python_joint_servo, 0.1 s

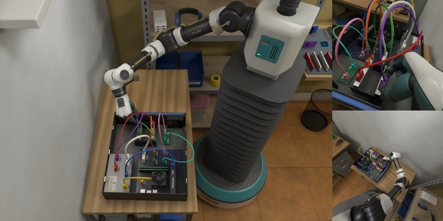R joints 8 53 81 93 -76 -33, 406 -428 128, -20 36 -91, 87 50 0, 10, tips 15 29 124, 15 62 125, 7 45 62, -10 43 56, -22 42 51. Torso joints 445. Base. Camera 978 82 1215, -51 -31 -81, -52 86 0
arm.servo_j([0.145, 0.931, 1.405, 1.623, -1.321, -0.583])
arm.gripper.move(0.010)
arm.move_thumb(0.015, 0.029, 0.124)
arm.move_index(0.015, 0.062, 0.125)
arm.move_middle(0.007, 0.045, 0.062)
arm.move_ring(-0.010, 0.043, 0.056)
arm.move_little(-0.022, 0.042, 0.051)
torso.move(0.445)
base.move(0.000, 0.000, 0.000)

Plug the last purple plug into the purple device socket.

arm.servo_j([0.139, 0.924, 1.412, 1.617, -1.315, -0.580])
arm.gripper.move(0.000)
arm.move_thumb(0.017, 0.052, 0.116)
arm.move_index(0.019, 0.038, 0.116)
arm.move_middle(0.006, 0.045, 0.062)
arm.move_ring(-0.010, 0.044, 0.055)
arm.move_little(-0.021, 0.041, 0.051)
